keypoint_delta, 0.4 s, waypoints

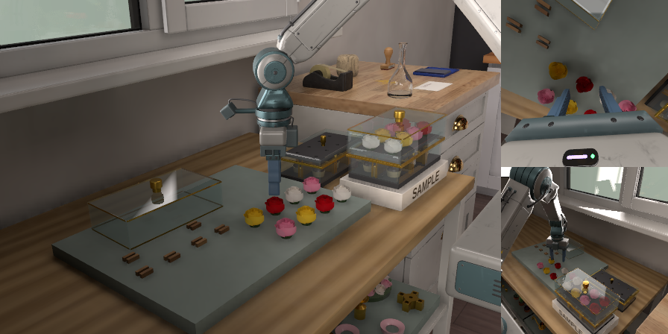R 34 390 946, 0 100 -1, 9 1 100, 56. Base. Camera 480, -1 35 94, 100 4 0

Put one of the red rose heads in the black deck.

R500541500 B500500500
